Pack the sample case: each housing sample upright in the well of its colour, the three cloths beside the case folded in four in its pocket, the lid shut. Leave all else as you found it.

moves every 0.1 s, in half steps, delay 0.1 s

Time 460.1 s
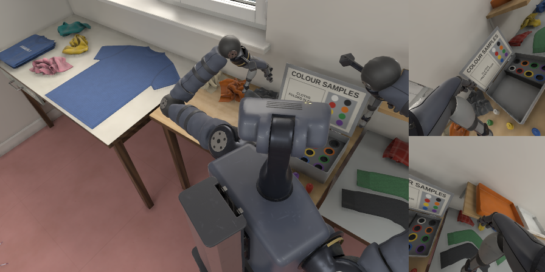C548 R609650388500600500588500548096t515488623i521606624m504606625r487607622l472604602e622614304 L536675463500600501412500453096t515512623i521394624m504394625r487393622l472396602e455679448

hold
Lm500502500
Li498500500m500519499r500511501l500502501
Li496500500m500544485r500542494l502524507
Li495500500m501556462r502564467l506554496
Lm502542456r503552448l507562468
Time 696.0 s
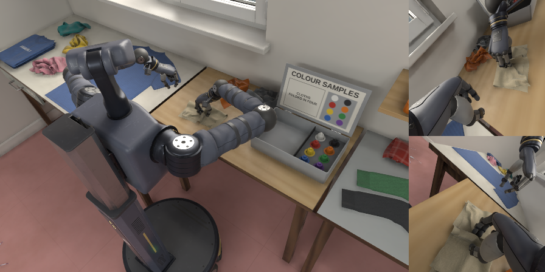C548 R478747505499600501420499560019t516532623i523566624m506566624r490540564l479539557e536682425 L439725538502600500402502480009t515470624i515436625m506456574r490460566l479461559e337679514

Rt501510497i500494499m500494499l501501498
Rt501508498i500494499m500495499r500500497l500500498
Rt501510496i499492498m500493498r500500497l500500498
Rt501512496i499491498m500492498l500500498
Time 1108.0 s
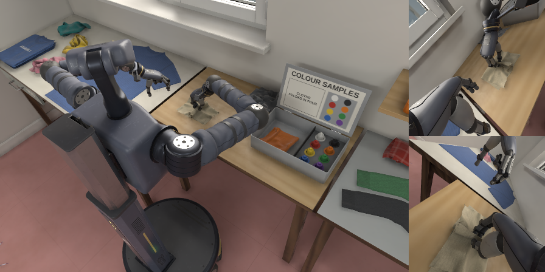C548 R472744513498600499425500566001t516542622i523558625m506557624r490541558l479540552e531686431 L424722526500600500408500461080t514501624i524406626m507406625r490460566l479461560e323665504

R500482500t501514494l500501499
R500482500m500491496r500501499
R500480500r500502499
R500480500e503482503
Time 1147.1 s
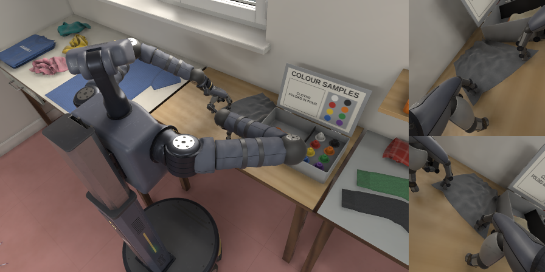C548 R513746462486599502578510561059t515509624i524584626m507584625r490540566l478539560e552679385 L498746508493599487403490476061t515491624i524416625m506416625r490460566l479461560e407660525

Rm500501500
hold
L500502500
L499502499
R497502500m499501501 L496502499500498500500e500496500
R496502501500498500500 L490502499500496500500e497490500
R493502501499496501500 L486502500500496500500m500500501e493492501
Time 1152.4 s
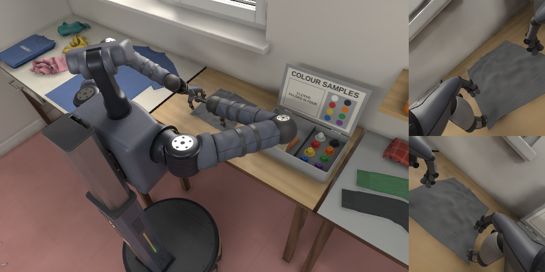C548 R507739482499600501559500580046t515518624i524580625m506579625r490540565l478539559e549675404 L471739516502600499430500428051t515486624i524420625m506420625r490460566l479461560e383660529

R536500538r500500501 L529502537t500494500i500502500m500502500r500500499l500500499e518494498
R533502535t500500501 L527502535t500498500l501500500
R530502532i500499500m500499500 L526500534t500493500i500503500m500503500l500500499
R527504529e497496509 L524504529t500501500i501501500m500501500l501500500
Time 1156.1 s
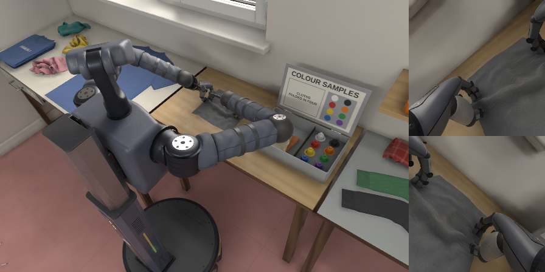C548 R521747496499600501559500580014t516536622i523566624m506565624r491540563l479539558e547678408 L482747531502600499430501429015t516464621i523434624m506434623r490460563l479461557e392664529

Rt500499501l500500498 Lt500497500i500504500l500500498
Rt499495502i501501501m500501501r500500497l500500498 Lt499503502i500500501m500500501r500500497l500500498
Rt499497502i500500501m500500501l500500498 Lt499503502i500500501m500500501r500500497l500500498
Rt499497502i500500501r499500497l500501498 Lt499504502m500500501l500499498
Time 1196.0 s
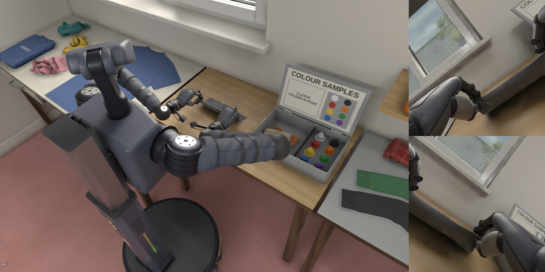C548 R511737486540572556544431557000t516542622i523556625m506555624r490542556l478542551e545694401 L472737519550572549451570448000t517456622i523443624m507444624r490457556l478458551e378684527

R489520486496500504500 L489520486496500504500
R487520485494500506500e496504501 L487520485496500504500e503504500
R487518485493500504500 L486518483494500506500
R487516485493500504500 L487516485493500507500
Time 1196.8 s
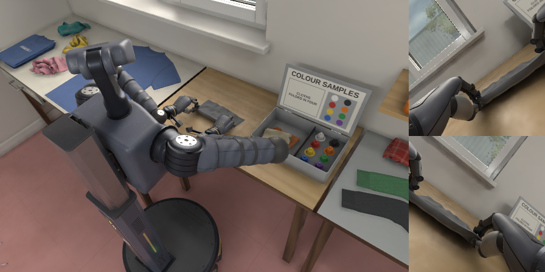C548 R505744479534581548549441564000t516542622i523556625m506555624r490542556l478542551e544697400 L466745512543580542445560442000t517456622i523443624m507444624r490457556l478458551e377687526

R491502489492500506500 L491502489493500507500
R494500494494500503500 L493500493
R497500497 L497500497499500501500
hold
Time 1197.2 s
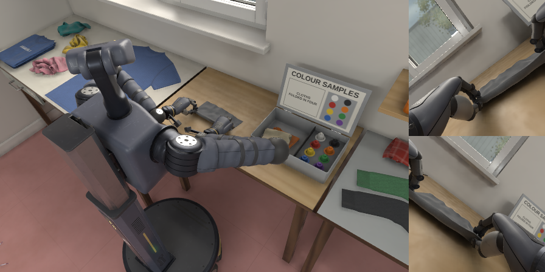C548 R504745477532584544551446567000t516542622i523556625m506555624r490542556l478542551e544697400 L464745510539584538442555440000t517456622i523443624m507444624r490457556l478458551e376686526

hold
hold
R499498499496500504500t501513494i499493497m499494497 L501498501496500504500t501482491i498510496m498510495
R497498497490500507500t500504498i500498499m500499499r500498502l501499503e507486501 L500498500492500509500t500493497i499505499m499504498r500500503l501501503e503482506
R494498492486500511500t500489502i501508501m500509501r500498507l501497505 L496496496487500513500t499511501i501493500m500492500r500504506l501503505
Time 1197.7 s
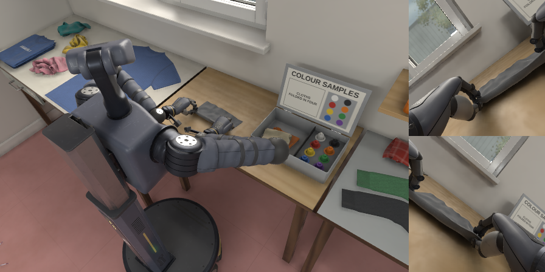C548 R503745476531585543551447568000t516542622i523556624m506555624r490542556l478542551e544697400 L464745510538585537441553439000t517456622i523443624m507444624r490457556l478458551e376686526

R491498489482500513500i501506501m500507501r500498509l500498505 L493498490483502514500t499512502i501496501m500494501r500502505l500502505
R490498487480498514500t499480502i500514501m500515501 L490498487482500516500t498522502i501486500m500485501
R487498487482498513500t499493501i500504501m500504501r500501503l500500502 L489498486483500517500t499510502i500495501m500495501r500500502l500500502
R487498487485500513500t500489500i500509500m500509500r500500502 L489498486485500516500t500513500i500490500m500490500r500500502l501500502
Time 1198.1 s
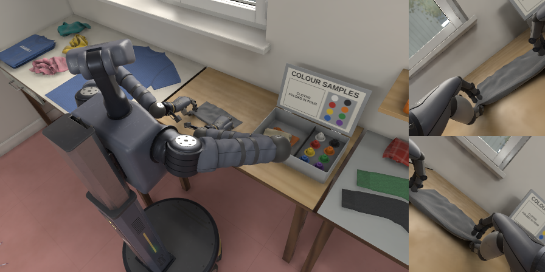C548 R502745474523592533555460574018t515531624i524564625m506564625r490540565l478539556e545694399 L463745508529592527437540434016t515467624i524437625m506437625r490459562l478461556e375681527

R489500486485500513500t500496500i500502500m500502500l501500502e503488503 L489500486486500514500t500508500i500498500m500498500r500500502e501478504
R490498487487500510500t500488500i500510500m500510500 L489500486490500510500t500516500i500491500m500491500r500500502l501500502
R489498486490500507500t500490500i500507500l500500502 L489500486493502507500t500515500i500493500r500500502
R489498486493500504500t500494500 L489500486494500506500t500513500
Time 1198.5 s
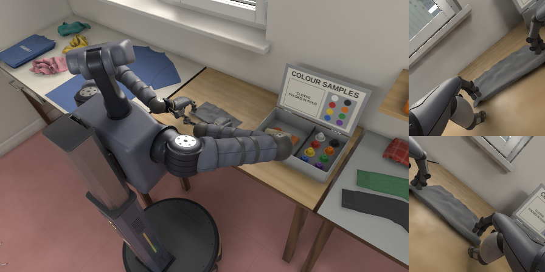C548 R498745470514597522558474577039t515520624i524574626m506574625r490540566l479539559e546692399 L460745504520596518433526431038t515480624i524427625m506426625r490459564l479461559e375677528

R487498487494500503500 L487500487496500504500t500510500r500500501
R490496490 L490498487496500504500
R491494492497500503500 L491494492
R496486493497500503500 L494486494497500503500t500499501
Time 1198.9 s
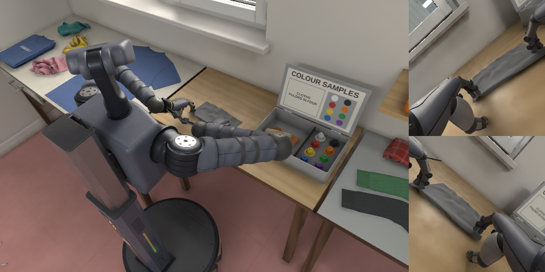C548 R496744468512598518558478578046t515516624i524577626m506577625r490540566l478539560e546692400 L457745502516598514432522430052t515490624i524423625m506423625r490459565l479461559e375677528

R499478496496500501500 L497478497497500503500t500494501
R500470500494500503500 L501468499497500503500t500493500
R500466503e506474506 L503466503497500503500t500494500e501470504
R501476501499500501500 L503476503
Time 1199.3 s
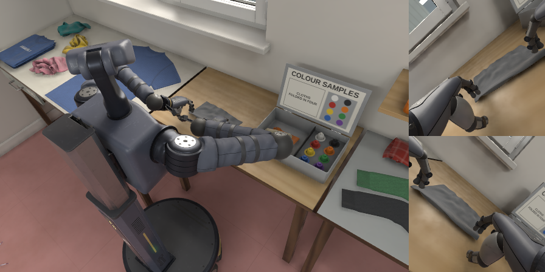C548 R495740467510598515559482579046t515516624i524577626m506577625r490540566l478539560e546690400 L457740501514598512432519429049t515487625i524423625m506423625r490459565l479461559e374674528

hold
R500500500
hold
hold
R500498503499496501500 L497498503499502501500
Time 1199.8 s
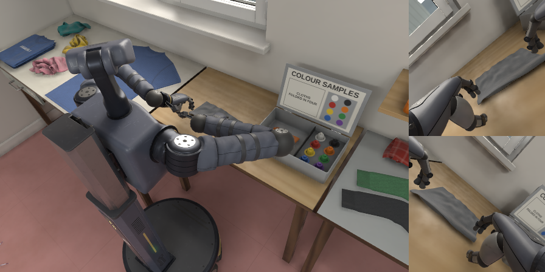C548 R496737467509598515559483579046t515516624i524577626m506577625r490540566l478539560e547687401 L457737501514598512432518429046t515484624i524423625m506423625r490459565l479461559e374671529

R501498504499492501500 L494494506499506501500
R501496507499486501500 L489490511499510501500
R500494511497478500500i500501500 L483488517499514501500
R499492516496472501500 L480484523499518501500
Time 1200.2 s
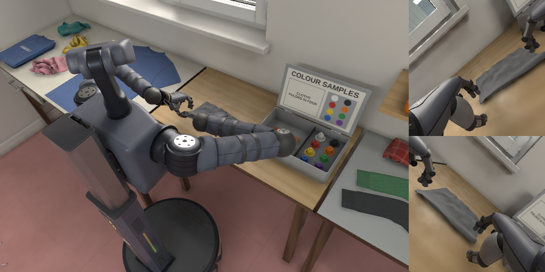C548 R496737468507599514553484584046t515516624i524577626m506577625r490540566l478539560e548686399 L455736503513599510428516433046t515484624i524423625m506423625r490459565l479461559e370669528

R499492518496470501500t500499500m500501500 L480482526499520501500
R497494520496468504500 L483484526499522501500
R499496521496468504500e510470484 L485484524499522501500
R499498521496468501500 L485486524499520501500
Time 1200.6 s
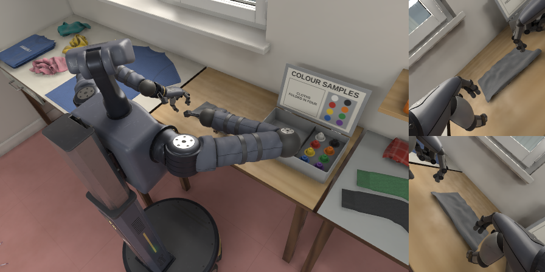C548 R495736472503599512533488594048t515515624i524578626m506578625r490540566l478539560e550681395 L451733508513599507418515445046t515484624i524423625m506423625r490459565l479461559e356664525

R499498521494468500500 L487486524497520503500
R497500523494468500500 L490488524499522504500e469476486
R497500525494468500500 L492488526500522503500
R496502527496468499500 L496488527500520503500
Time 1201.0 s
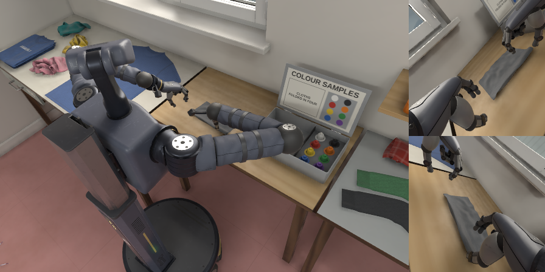C548 R494735478500600507507493600048t515515624i524578626m506578625r490540566l478539560e551674395 L449730514512599504409512460046t515484624i524423625m506423625r490459565l479461559e346659521

R496500530497468500500i500501500m500501500 L496488527499520504500e486492492
R496500530497468500500 L497490525500520506500e489496494
R496500530496468499500 L500492525501520504500e497498497
R495502528496468499500 L503492523500522503500e499498499
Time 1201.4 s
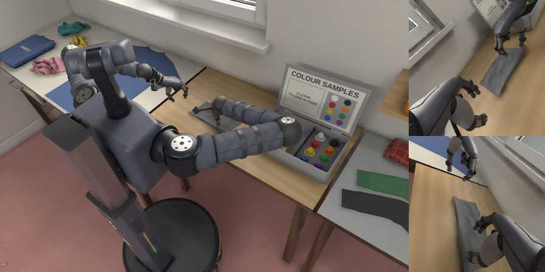C548 R493736484500600504483496598049t515515624i524579626m506579625r490540566l478539560e551670399 L448728519509600502404509474046t515484624i524423625m506423625r490459565l479461559e344658519

R496502530496468499500t500499500 L504490521500522503500
R495504528496468499500 L504492518500520503500
R496502527496468499500 L506494517500520506500
R496506527496468499500 L507496515500518506500
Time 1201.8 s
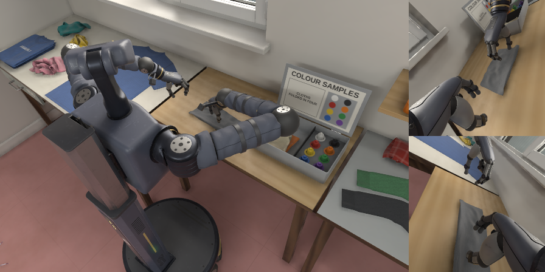C548 R492736489500600501463499593049t515515624i524579626m506579625r490540566l478539560e549666404 L449726523507600501401507487046t515484624i524423625m506423625r490459565l479461559e345656520

R496510527499468499500 L510496515500518506500
R495514526499468499500e488502533 L511496514500518506500
R496514524497468497500 L511496511500518506500
R495514523497470497500 L511498511500516506500
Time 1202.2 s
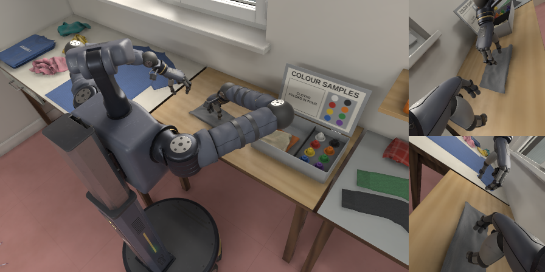C548 R492738495501600499442501582050t515514624i524579626m506579625r490540566l478539560e546665411 L451725526503600500400503500046t515484624i524423625m506423625r490459565l479461559e349654521

R496514518497474500500 L511500508500514503500
R497510514500482500500 L509498506500510503500
R500506508500490500500 L504498501
R500502503500494500500 L503498500500502500500
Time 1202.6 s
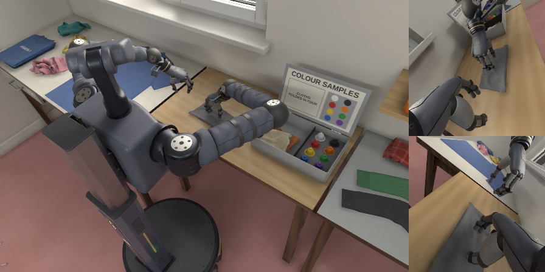C548 R491741499502600498430503571050t515514624i524579626m506579625r490540566l478539560e544669416 L453725528500600500400500509046t515484624i524423625m506423625r490459565l479461559e353654523

hold
hold
hold
R499508501
R497516503
